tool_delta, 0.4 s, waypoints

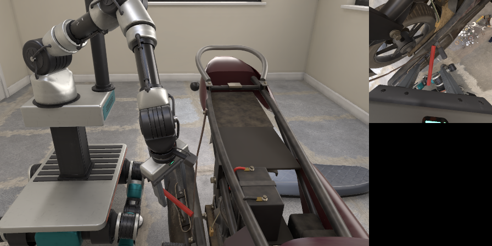R -34 534 655, 10 95 28, -69 27 -68, 67. Camera 1145, 0 43 90, 100 0 0

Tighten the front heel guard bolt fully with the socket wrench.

R500500499499500376500
